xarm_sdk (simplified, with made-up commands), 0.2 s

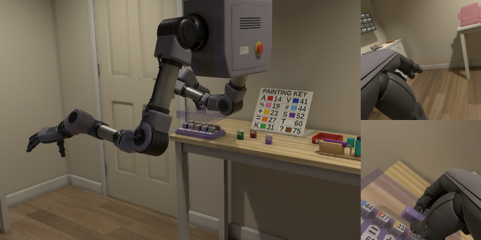R 508 -434 152, 3 -19 -98, 9 -98 19, 9, tips 15 33 124, 21 57 126, 5 57 125, -12 42 57, -28 39 51. L 532 436 123, 48 -8 -87, -72 -60 -35, 96, tips 15 12 123, 26 -105 124, 5 -106 125, -16 -106 122, -40 -102 103. Base. Camera -896 1216 572, 67 -71 -22, -73 -68 -3
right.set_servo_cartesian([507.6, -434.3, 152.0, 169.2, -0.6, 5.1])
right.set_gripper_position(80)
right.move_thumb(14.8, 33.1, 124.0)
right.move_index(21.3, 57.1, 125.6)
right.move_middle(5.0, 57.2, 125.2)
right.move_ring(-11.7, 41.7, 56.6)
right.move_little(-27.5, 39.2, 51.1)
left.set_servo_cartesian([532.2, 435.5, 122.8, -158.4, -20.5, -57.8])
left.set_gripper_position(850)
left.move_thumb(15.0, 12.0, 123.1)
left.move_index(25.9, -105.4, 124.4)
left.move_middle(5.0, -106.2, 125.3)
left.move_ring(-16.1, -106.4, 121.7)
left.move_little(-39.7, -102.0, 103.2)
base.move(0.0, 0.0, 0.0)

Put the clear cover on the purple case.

right.set_servo_cartesian([508.0, -426.4, 140.3, 169.6, -0.4, 5.3])
right.set_gripper_position(0)
right.move_thumb(16.9, 50.9, 117.5)
right.move_index(20.4, 48.1, 122.3)
right.move_middle(5.0, 50.4, 121.8)
right.move_ring(-11.6, 42.1, 56.2)
right.move_little(-27.4, 39.6, 50.7)
left.set_servo_cartesian([532.5, 435.0, 122.9, -158.4, -20.6, -57.9])
base.move(-0.2, 0.0, 0.0)
